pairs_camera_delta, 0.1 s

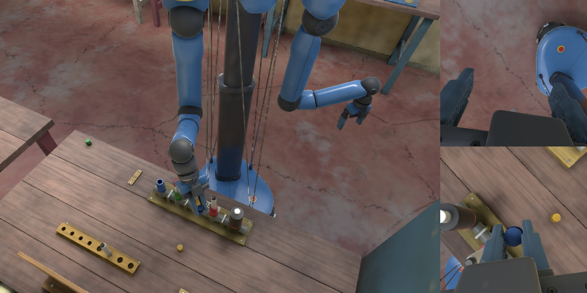R -68 208 997, 23 88 42, -86 39 -34, 22. L 593 -105 1367, -3 62 79, -94 24 -23, 94. Base. Camera 1135, 3 -61 -79

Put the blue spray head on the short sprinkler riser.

R: position x=-2 y=+0 z=+0 rotation rx=+0.0 ry=+0.1 rz=-0.1 grip=-21 | L: position x=-2 y=-1 z=-1 rotation rx=+0.0 ry=+0.1 rz=-0.1 | base forward=+0 left=+34 turn_left=+0.1
